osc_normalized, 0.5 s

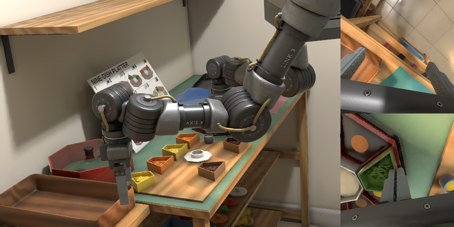R 243 -463 43, 1 0 -100, 15 99 0, 2. L 545 218 156, 0 0 -100, 0 100 0, 110. Base. Camera 412 1339 695, 1 -95 -31, -99 2 -10

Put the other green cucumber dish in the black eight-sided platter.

[-0.001, -0.001, -0.038, 0.000, 0.000, 0.000, 1.00, 0.000, 0.000, 0.000, 0.000, 0.000, 0.000, -1.00, 0.000, 0.000, 0.000]
